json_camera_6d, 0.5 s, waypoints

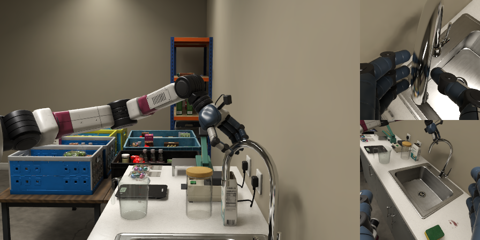R -446 -1 600, 64 15 76, 77 -21 -60, 126, tips 0 -75 145, 23 74 147, 0 74 147, -23 74 147. L 158 81 1101, 55 79 -28, -71 27 -65, 27, tips 0 24 145, 23 -21 147, 0 -21 147, -23 -21 147. Camera 1464, 1 -99 -13
{"right": {"position": [-0.446, -0.001, 0.600], "rotation": [-0.071, -0.966, 0.249, 0.769, -0.211, -0.603], "gripper": 0.126, "thumb": [0.000, -0.075, 0.145], "index": [0.023, 0.074, 0.147], "middle": [0.000, 0.074, 0.147], "ring": [-0.023, 0.074, 0.147]}, "left": {"position": [0.158, 0.081, 1.101], "rotation": [0.436, -0.553, -0.710, -0.714, 0.268, -0.647], "gripper": 0.027, "thumb": [0.000, 0.024, 0.145], "index": [0.023, -0.021, 0.147], "middle": [0.000, -0.021, 0.147], "ring": [-0.023, -0.021, 0.147]}}

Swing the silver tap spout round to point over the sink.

{"right": {"position": [-0.446, -0.001, 0.600], "rotation": [-0.070, -0.966, 0.248, 0.769, -0.211, -0.603], "gripper": 0.126, "thumb": [0.000, -0.075, 0.145], "index": [0.023, 0.074, 0.147], "middle": [0.000, 0.074, 0.147], "ring": [-0.023, 0.074, 0.147]}, "left": {"position": [0.145, 0.081, 1.092], "rotation": [0.495, -0.559, -0.665, -0.667, 0.246, -0.703], "gripper": 0.014, "thumb": [0.000, 0.017, 0.144], "index": [0.023, -0.015, 0.147], "middle": [0.000, -0.015, 0.147], "ring": [-0.023, -0.020, 0.147]}}
